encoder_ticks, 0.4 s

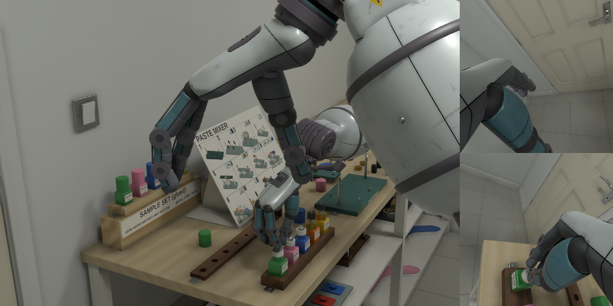R joints 85 69 -55 128 66 -65 26, 623 -233 114, 0 0 -100, 86 52 0, 1, tips 22 47 154, 34 68 155, 9 69 155. L joints 117 55 -35 99 70 -112 29, 699 398 518, 0 0 -100, -100 0 0, 119, tips 21 14 152, 30 -130 154, 6 -130 154. Torso joints 396. Base. Camera 681 991 733, 4 -95 -31, -100 -3 -3
3014,2834,1418,3506,2797,1314,2343,1,22,47,154,34,68,155,9,69,155,3378,2672,1650,3172,2844,774,2380,119,21,14,152,30,-130,154,6,-130,154,396,0,0,2048

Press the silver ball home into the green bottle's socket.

3001,2832,1414,3503,2784,1325,2343,0,22,54,151,33,62,153,9,65,153,3378,2671,1649,3170,2843,774,2380,119,21,14,152,30,-130,154,6,-130,154,396,0,0,2048
